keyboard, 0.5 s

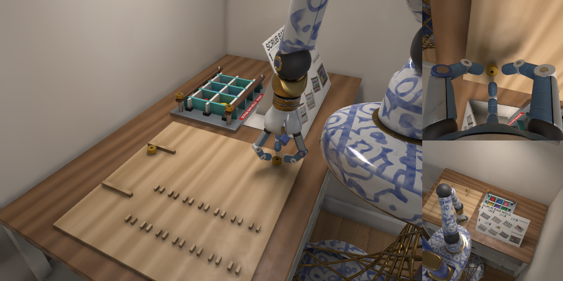R 161 485 597, -1 100 0, -77 -1 64, 36, tips 0 -26 133, 23 13 133, -23 13 133. Base. Camera 522, -1 59 81, 100 2 0

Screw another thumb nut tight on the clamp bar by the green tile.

> d2 f14 w5 q1 x1
